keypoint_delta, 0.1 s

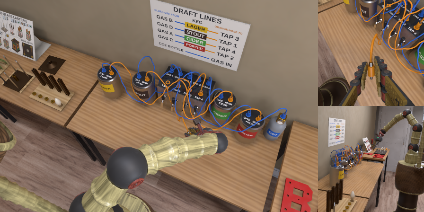R 84 1143 548, -30 80 52, 86 -1 52, 17. Base. Camera 2242, -5 85 53, 100 6 0

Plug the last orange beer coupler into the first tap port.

R481481528511454561485455540 B500500500
